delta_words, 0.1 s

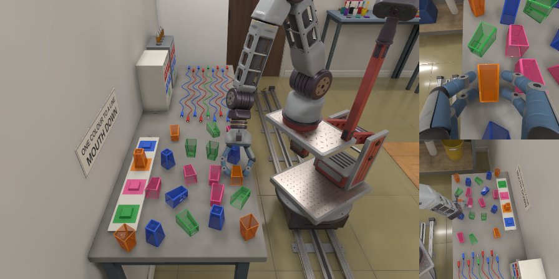R 94 651 665, -5 81 -58, -100 -1 7, 44, tips 18 -30 147, 18 30 147, -18 30 146, -18 -30 147. Base. Camera 680, 0 61 79, 100 0 0

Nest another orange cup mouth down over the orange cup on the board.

R right 0 close 10t500505500i500494500m500496501r500506500 B500500500
